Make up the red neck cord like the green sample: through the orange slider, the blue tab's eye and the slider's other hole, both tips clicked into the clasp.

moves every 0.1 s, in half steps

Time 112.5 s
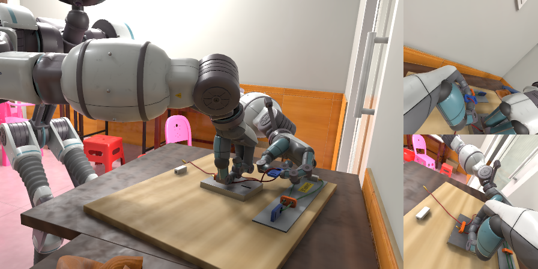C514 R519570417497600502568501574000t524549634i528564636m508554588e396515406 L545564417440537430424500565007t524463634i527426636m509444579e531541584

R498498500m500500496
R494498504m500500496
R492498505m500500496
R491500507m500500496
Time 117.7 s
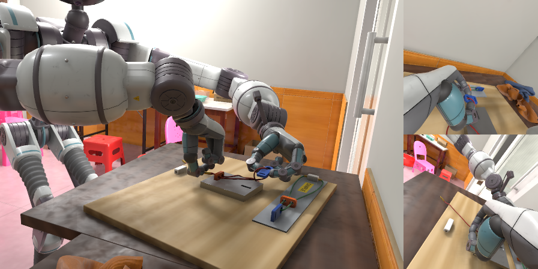C514 R504570429506600507568491573000t524549633i528565635m509553584e376520399 L539564416443548433424500565007t524463634i527426636m509444579e535526583

R483500509i501495498m500500496 L476494498509500493500
R490500505 L476498496511500493500
L478496496509500493500
R500500500m500502499 L486498497506500494500
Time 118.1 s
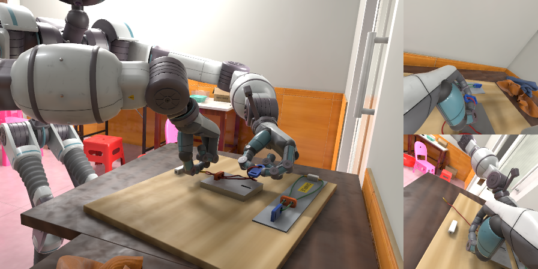C514 R502570430506600507568491573000t524548633i528565635m509553580e373520399 L534563416446555436424500565007t524463634i527426636m509444579e536521582

hold
hold
hold
R486498503496498504500 Le500496500
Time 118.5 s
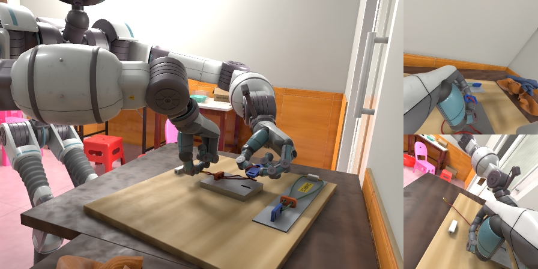C514 R502570430506600507568491573000t524548633i528565635m509555579e373520399 L534563416446556437424500565007t524463634i527426636m509444579e536521581

R472496504491498507500
R462492505489498509500
R457494507491498509500
R455496509494498506500e469482492
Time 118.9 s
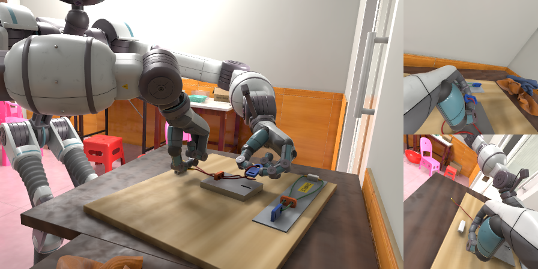C514 R494569431500600501567500575000t524548633i528565635m509555579e370516398 L534563416446556437424500565007t524463634i527426636m509444579e536520581

R451500512498498502500e459488491
R447498512
R447500514
R449498514
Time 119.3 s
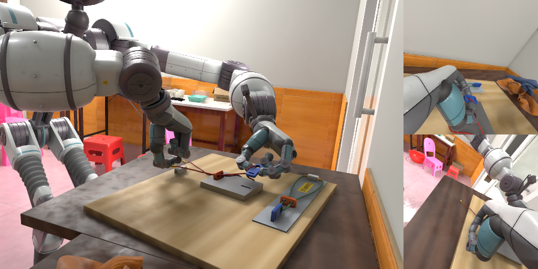C514 R484569434500600500566500575000t524548633i528565635m509555579e360515396 L534563416446556437424500565007t524463634i527426636m509444579e536520581

R449500514502498502500
R449500514
R449500512e452494497
R449498510500498500500e450490496
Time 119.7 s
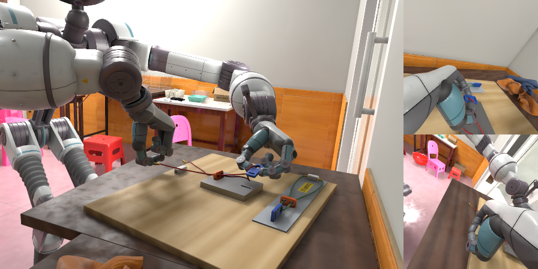C514 R474569436500600500565500576000t524548633i528565635m509555579e351515395 L534563416446556437424500565007t524463634i527426636m509444579e536520581

R452498502
R466502477
R484500449502496502500
R497502430
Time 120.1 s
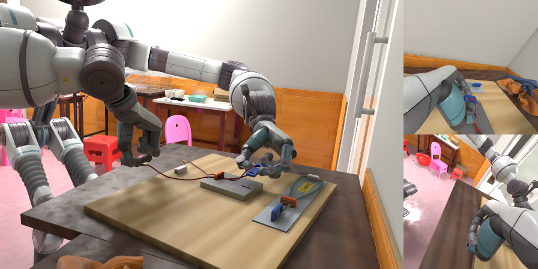C514 R467568431500600500564500577000t524548633i528565635m509555579e343514395 L534563416446556437424500565007t524463634i527426636m509444579e536520581

R503502426500496500500
R507502432e506498500
R509504438500498500500e514494499
R514504445
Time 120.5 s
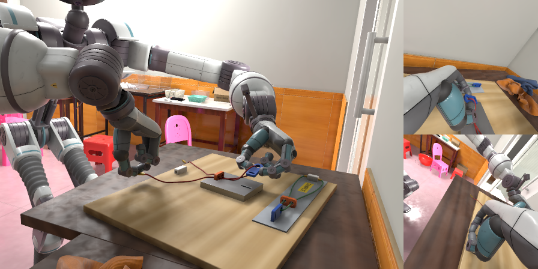C514 R468569417500600501562499578000t524548633i528565635m509555579e344515395 L534563416446556437424500565007t524463634i527426636m509444579e536520581

R516508449
R517508455
R515512461
R510516475
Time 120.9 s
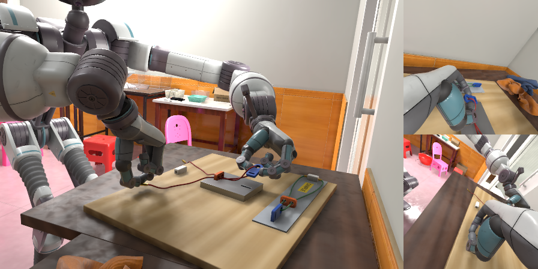C514 R471571408500600501563499578000t524548633i528565635m509555579e348516395 L534563416446556437424500565007t524463634i527426636m509444579e536520581

R505518488498500500500
R500514498
hold
hold
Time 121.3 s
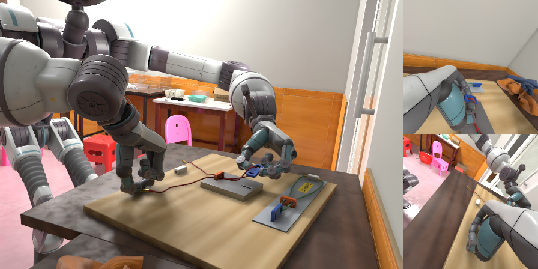C514 R472573408500600500562500578000t524548633i528565635m509555579e349517395 L534563416446556437424500565007t524463634i527426636m509444579e536520581

hold
Rt500503499i500498499
Rt500501500i500499500
Rt500499500i500501500
hold
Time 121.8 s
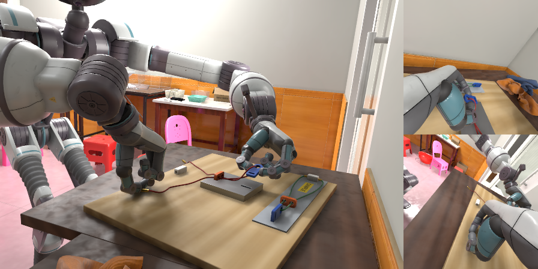C514 R472573408500600500562500578000t524548633i528565636m509555579e349517395 L534563416446556437424500565007t524463634i527426636m509444579e536520581

Rt500498500i500502500
Rt500496500i499505500m500499504
Rt500493500i499508500m500499508
Rt501491500i499510500m500499509
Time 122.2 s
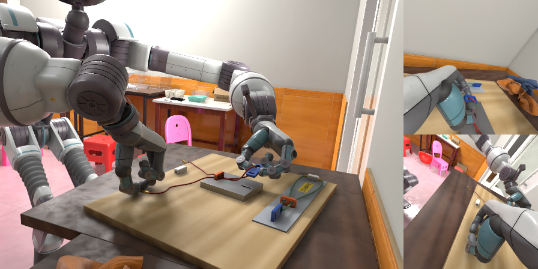C514 R472573408500600500562500578000t524544633i527571636m509554584e349517395 L534563416446556437424500565007t524463634i527426636m509444579e536520581

Rt500494500m500500507
Rm500500505
Rm500500503
Rm500500502
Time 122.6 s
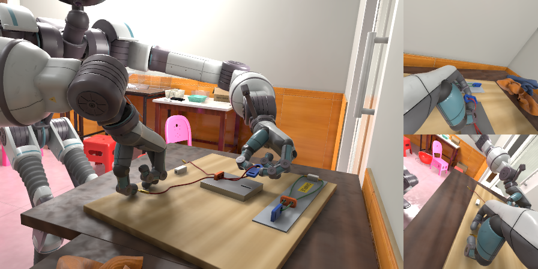C514 R472573408500600500562500578007t524538633i526578636m509554592e349517395 L534563416446556437424500565007t524463634i527426636m509444579e536520581

R500494498 L500498500506500496500
R500482496500502500500 L498496500515500489500
R501470486500508500500 L496492498529500482500e502450472
R500468470500518500500 L494492498542502473500e501426454
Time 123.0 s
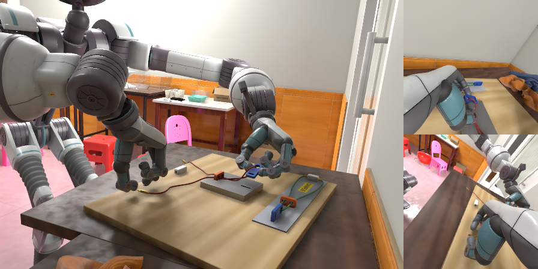C514 R472571407500600500563500577007t524538633i526578636m509554592e348516395 L534563416449562441424499565007t524463634i527426636m509444579e536516579

R501470460500526500500 L492488497550502468500e497412436
R499476458500528500500 L490494497555502466500e490414421
R500480468500522500500 L494492496557502464500e482416412
R499492484 L494496496557504464500e473420400
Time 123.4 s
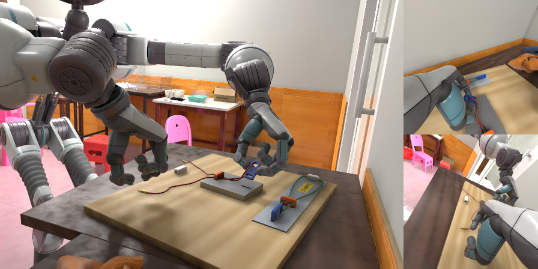C514 R472565399499600501576500564007t524538633i526578636m509554592e345513395 L533562417467590472424492564007t524463634i527426636m509444579e535499565

R500500496 L490496493557504464500
L490496493557502464500
L490500495557502464500e446440386
L490500493555502466500e438446385
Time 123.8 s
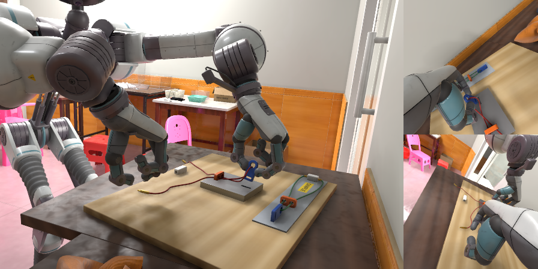C514 R472565398499600501577500564007t524538633i526578636m509554592e345513395 L532562418489599509422486561007t524463634i527426636m509444579e527487544

L490500493546502471500
L492500495536502477500
L496502500523502486500
hold
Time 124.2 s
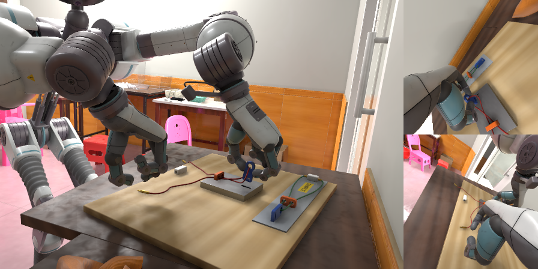C514 R472565398499600501577500564007t524538633i526578636m509554592e345513395 L532562418505594534420483558007t524463634i527426636m509444579e518481528

hold
L502500500500500498500
hold
hold
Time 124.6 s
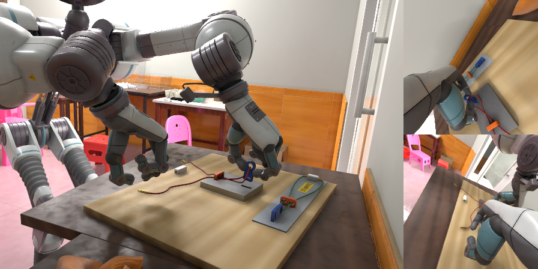C514 R472565398499600500577500564007t524538633i526578636m509554592e345513395 L532562418506594535420484558007t524463634i527426636m509444579e517481527

hold
hold
hold
hold
L495502490504498500500
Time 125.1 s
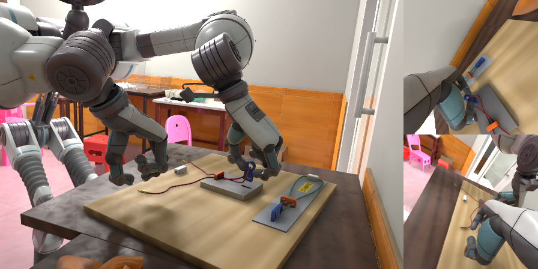C514 R472565398499600500577500564007t524538633i526578636m509554592e345513395 L532562418506594535420484558007t524463634i527426636m509444579e517481527

L489502479508496499500
L490504477508494497500
L495506486506496496500
L500508496
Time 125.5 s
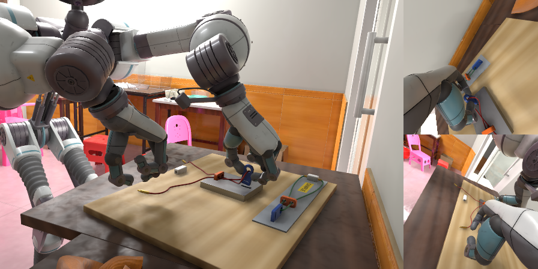C514 R472565398499600501577500564007t524538633i526578636m509554592e345513395 L530563414507592540418482554007t524463634i527426636m509444579e513483521

L506506500
L506506502
L504506502
L502508500
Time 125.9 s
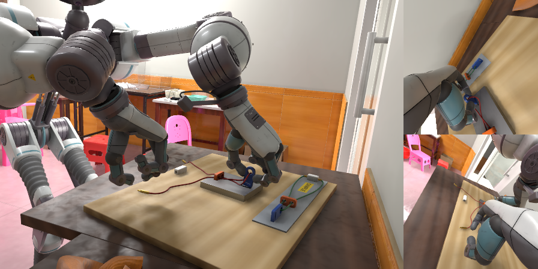C514 R472565398499600500577500564007t524538633i526578636m509554592e345513395 L531564415507592540418482555007t524463634i527426636m509444579e513483521

hold
L502504498
R500500500
L502506500496500494500
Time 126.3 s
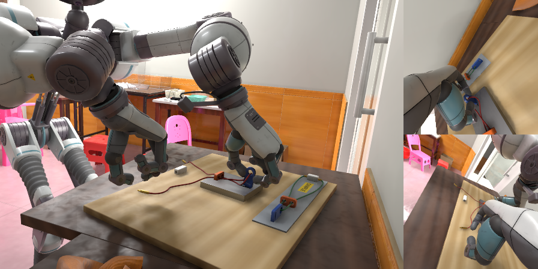C514 R472565398499600500577500564007t524538633i526578636m509554592e345513395 L532564414507592540418482555007t524463634i527426635m509444579e513484520

L498506502491500487500e505486510
L496508504487500483500
L496508506487500483500
L496508506487500485500
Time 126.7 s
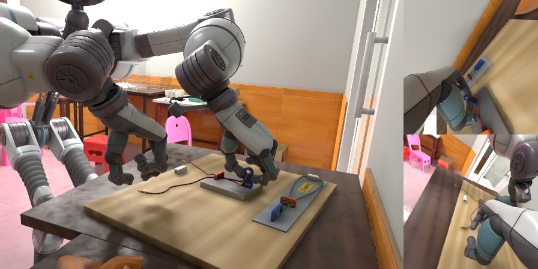C514 R472565398499600500577500564007t524538633i526578636m509554592e345513395 L531564415517593532417497556008t523463634i527426635m509444579e514481523

L496508504489500487500
L498508502495500492500
hold
hold
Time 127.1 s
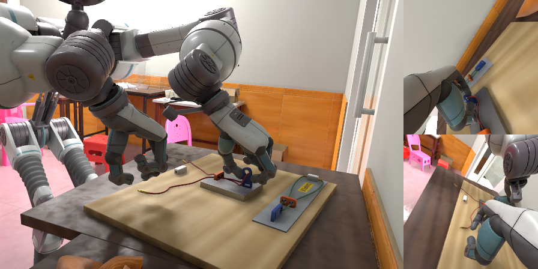C514 R472565398499600500577500564007t524538633i526578636m509554592e345513395 L531565415522593528417503556008t524463634i527426635m509444579e515480524

hold
hold
L500500500
L502492500
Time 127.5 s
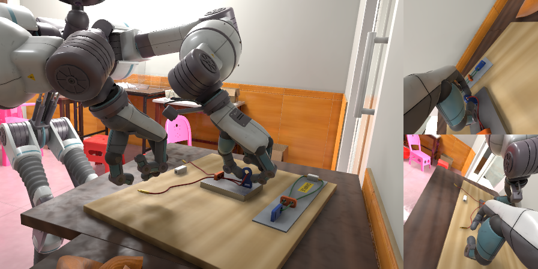C514 R472565398499600500577500564007t524538633i526578636m509554592e345513395 L531564415522593528417503556008t524463634i527426635m509444579e515480524

L504490502504500502500
L506490504508502505500
L508492507511506511500e500494502
L507492509515506513500
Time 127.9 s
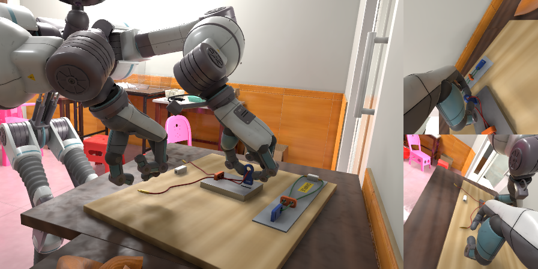C514 R472565398499600500577500564007t524538633i526578636m509554592e345513395 L531563416519593532418497557007t524463634i527426636m509444579e515479525

L509494509515506513500
L506496506511506511500
L504498502506504506500
hold
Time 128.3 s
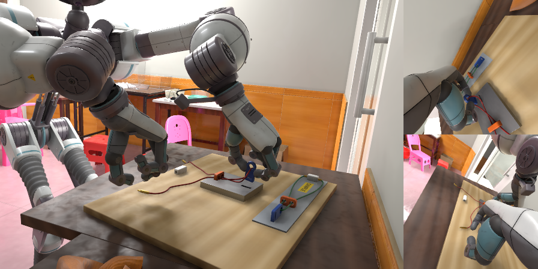C514 R472565398499600500577500564007t524538633i526578636m509554592e345513395 L533562418513591539421486560007t524463634i527426636m509444579e515480525

L500500500
hold
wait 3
L494500494500494502500
L489500485500488504500
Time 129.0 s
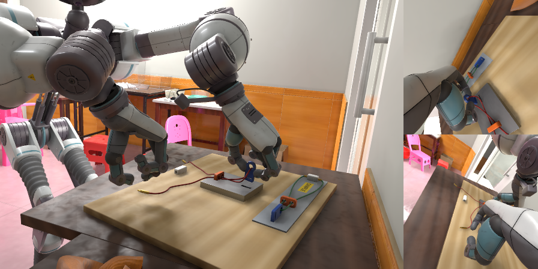C514 R472565398499600500577500564007t524538633i526578636m509554592e345513395 L532562417512591539420486558007t524463634i527426636m509444579e514480524

L485502483500486506500
L489504485500488504500
L498504494
L504506498
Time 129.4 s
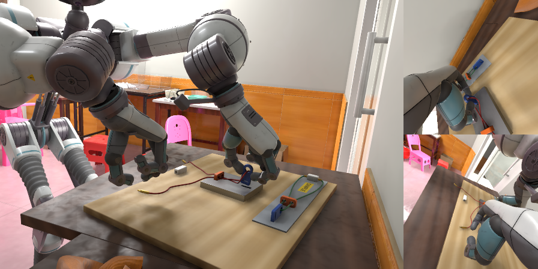C514 R472565398499600500577500564007t524538633i526578636m509554592e345513395 L530562415507592539416484552007t524463634i527426636m509444579e512482520

L506506502
L504506502
L504506502
L504506500
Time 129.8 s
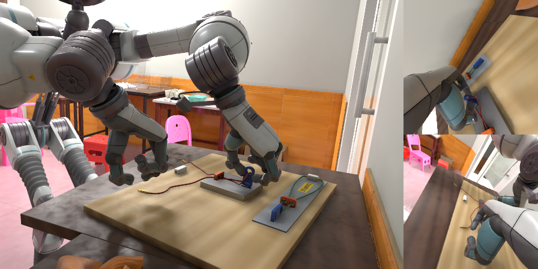C514 R472565398499600500577500564007t524538633i526578636m509554592e345513395 L531564415507592539416484552007t524463634i527426636m509444579e512483520

L504506500
hold
L502504500
L502504498
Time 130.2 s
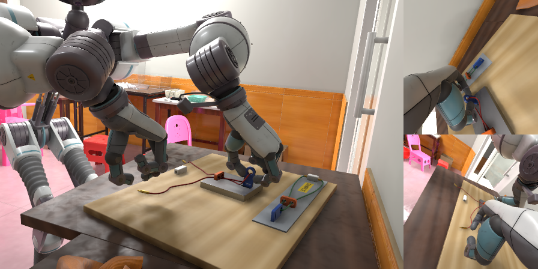C514 R472565398499600500577500564007t524538633i526578636m509554592e345513395 L532564415507592539416484552007t524463634i527426635m509444579e513483520

L500506500496498494500e500492504
L498506502491498487500
L496508504487500483500
L496508504487500483500
